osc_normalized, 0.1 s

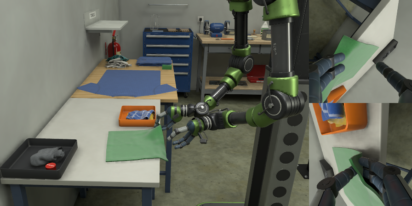R 448 -111 38, 76 -1 -65, -65 0 -76, 0, tips 0 -7 146, 12 5 147, -12 6 148. L 380 108 73, 81 6 -58, 45 57 69, 57, tips 0 38 146, 12 -36 147, -12 -36 147. Base. Camera 463 1200 686, 0 -93 -37, -100 -1 1

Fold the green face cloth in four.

[0.000, 0.000, 0.000, 0.000, 0.000, 0.000, 1.00, 0.000, 0.000, 0.000, 0.000, 0.000, 0.000, 0.000, 0.000, 0.000, -0.032, -0.011, -0.030, 0.098, 0.005, -0.059, 0.11, 0.000, 0.000, 0.000, 0.000, 0.000, 0.000, 0.000, 0.000, 0.000, 0.000, 0.000, 0.000]
